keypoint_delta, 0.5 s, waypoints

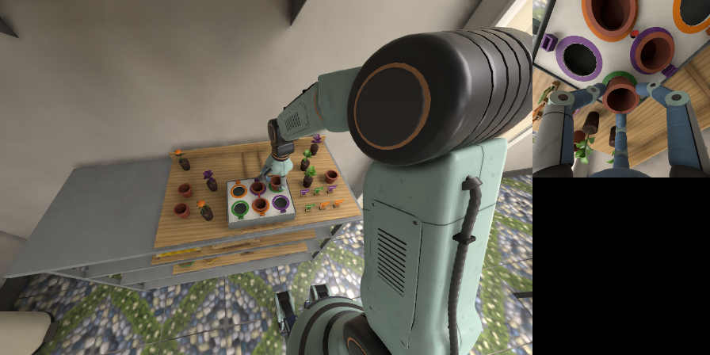R 41 559 418, -3 100 6, -33 -7 94, 49, tips 0 -32 146, 28 15 146, -29 16 146. Base. Camera 668, 0 79 61, 100 0 0

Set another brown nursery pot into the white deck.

R500526500495499514505501486t500510497i487492495m512493496 B500500500
